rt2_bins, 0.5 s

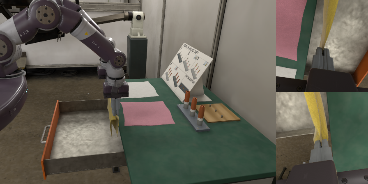R 524 -97 961, -1 0 -100, 100 5 -1, 3. L 511 107 962, 0 1 -100, -100 -5 0, 3. Base. Camera 440 -900 1414, 19 89 -41, 98 -19 4

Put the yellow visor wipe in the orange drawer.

0 125 128 82 128 128 121 240 130 128 82 128 127 121 241 128 128 128
